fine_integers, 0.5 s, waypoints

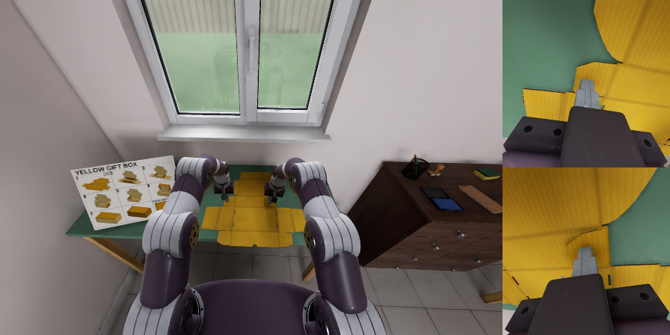R 556 -80 760, 1 16 -99, 1 -99 -16, 0. L 554 150 773, 1 -3 -100, 2 -100 3, 0. Base. Camera 24 3 1515, 72 2 -69, 3 -100 0
55582,-8038,75966,-29823,-129,-88,0,55381,15045,77299,31075,264,100,0,0,0,0

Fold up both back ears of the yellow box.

55558,-8029,75482,-29826,-129,-97,0,55609,17928,75060,31360,250,59,0,2,-5,1
